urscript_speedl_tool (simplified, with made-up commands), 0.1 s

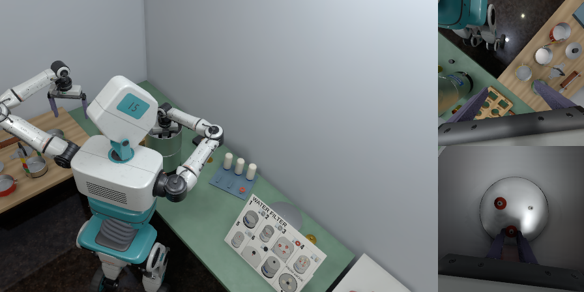R -138 1385 1298, 0 100 0, 97 0 24, 31. L -579 1180 1268, 0 100 0, -100 0 -5, 128. Base. Camera 1586, 8 72 69, 99 -11 0

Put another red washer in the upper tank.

right: speedl(in_tool([-0.001, 0.000, 0.015, 0.00, 0.00, 0.00]), a=5)
right: rq_move(201)
left: speedl(in_tool([0.000, 0.000, 0.000, 0.00, 0.00, 0.00]), a=5)
left: rq_move(0)
set_base([0.000, 0.000, 0.00])
